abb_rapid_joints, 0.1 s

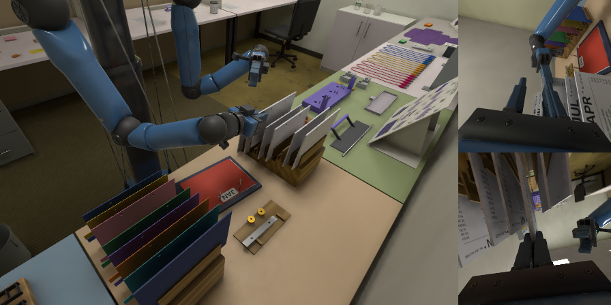R joints -23 20 97 67 -79 -54, 494 178 214, -3 97 -26, -100 -2 6, 8. L joints 54 -6 130 101 -106 36, 374 263 271, 58 -82 0, 0 0 -100, 32. Torso joints 675. Base. Camera 869 -364 656, -50 53 -68, 70 72 5
T_ROB_R: MoveAbsJ [-23.0,19.8,97.4,66.6,-79.1,-54.2], vmax, fine, tool0;
T_ROB_R: g_MoveTo 8.1;
T_ROB_L: MoveAbsJ [54.1,-6.0,130.0,100.9,-105.7,35.5], vmax, fine, tool0;
T_ROB_L: g_MoveTo 31.8;
Set_torso [674.6];
Set_base [0.0,0.0,0.0];

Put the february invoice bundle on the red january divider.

T_ROB_R: MoveAbsJ [-21.8,22.9,102.1,66.5,-83.0,-47.3], vmax, fine, tool0;
T_ROB_R: g_MoveTo 0.0;
Set_base [0.0,0.1,0.0];
